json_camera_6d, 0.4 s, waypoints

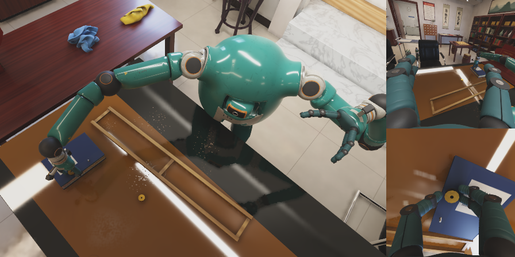R -506 182 1103, -9 50 86, -93 -35 11, 30, tips 0 -24 146, 12 23 146, -12 23 146. L 364 19 751, -89 39 -24, -45 -82 36, 126, tips 0 75 145, 12 -74 147, -12 -74 147. Base. Camera 1904, 9 -50 -86
{"right": {"position": [-0.506, 0.182, 1.103], "rotation": [-0.356, 0.792, -0.497, -0.930, -0.352, 0.105], "gripper": 0.030, "thumb": [0.000, -0.024, 0.146], "index": [0.012, 0.023, 0.146], "middle": [-0.012, 0.023, 0.146]}, "left": {"position": [0.364, 0.019, 0.751], "rotation": [0.056, -0.432, -0.900, -0.451, -0.815, 0.363], "gripper": 0.126, "thumb": [0.000, 0.075, 0.145], "index": [0.012, -0.074, 0.147], "middle": [-0.012, -0.074, 0.147]}, "base": [0.000, 0.000, 0.000]}

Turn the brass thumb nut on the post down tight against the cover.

{"right": {"position": [-0.506, 0.181, 1.103], "rotation": [0.494, 0.775, -0.395, -0.865, 0.392, -0.313], "gripper": 0.031, "thumb": [0.000, -0.025, 0.146], "index": [0.012, 0.024, 0.146], "middle": [-0.012, 0.023, 0.146]}, "left": {"position": [0.364, 0.020, 0.751], "rotation": [0.056, -0.432, -0.900, -0.451, -0.815, 0.363], "gripper": 0.126, "thumb": [0.000, 0.075, 0.145], "index": [0.012, -0.074, 0.147], "middle": [-0.012, -0.074, 0.147]}, "base": [0.000, 0.000, 0.000]}
